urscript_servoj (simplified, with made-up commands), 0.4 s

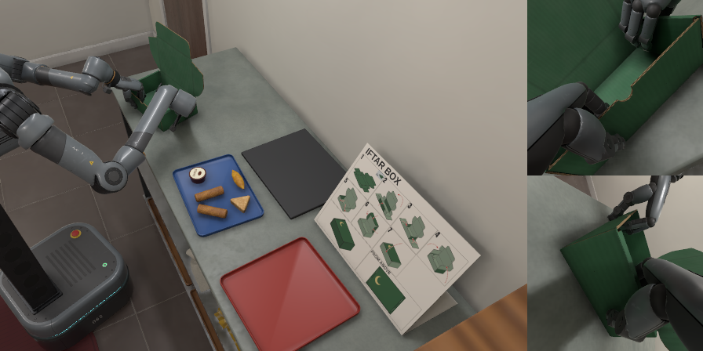R joints 19 37 -12 99 75 -66 -82, 620 -203 35, 52 11 -84, -3 99 11, 9, tips 17 43 120, 26 69 123, 6 68 123, -14 66 120. L joints 36 30 -59 111 15 -77 58, 531 -19 27, 1 -1 -100, -96 27 -1, 0, tips 16 -40 123, 24 -54 125, 6 -52 124, -13 -49 120. Torso joints 633. Base. Camera -158 -1345 1128, 50 47 -73, 69 -73 0
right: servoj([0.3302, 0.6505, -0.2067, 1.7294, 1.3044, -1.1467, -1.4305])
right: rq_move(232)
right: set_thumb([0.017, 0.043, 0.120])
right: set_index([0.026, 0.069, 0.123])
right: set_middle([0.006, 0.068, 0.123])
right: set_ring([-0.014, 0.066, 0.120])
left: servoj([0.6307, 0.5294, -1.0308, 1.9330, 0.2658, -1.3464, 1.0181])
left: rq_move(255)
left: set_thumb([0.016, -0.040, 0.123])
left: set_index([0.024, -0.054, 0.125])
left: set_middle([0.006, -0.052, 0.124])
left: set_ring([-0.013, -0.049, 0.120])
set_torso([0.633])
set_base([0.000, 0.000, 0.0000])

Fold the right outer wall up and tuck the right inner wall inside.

right: servoj([0.3353, 0.6501, -0.2082, 1.7277, 1.3044, -1.1482, -1.4250])
right: rq_move(254)
right: set_thumb([0.021, 0.069, 0.108])
right: set_index([0.025, 0.056, 0.120])
right: set_middle([0.006, 0.059, 0.121])
right: set_ring([-0.014, 0.061, 0.120])
left: servoj([0.6284, 0.5294, -1.0354, 1.9211, 0.2730, -1.3364, 1.0114])
left: set_thumb([0.019, -0.072, 0.106])
left: set_index([0.022, -0.030, 0.112])
left: set_middle([0.006, -0.048, 0.122])
left: set_ring([-0.013, -0.048, 0.119])
set_base([0.000, 0.000, -0.0002])
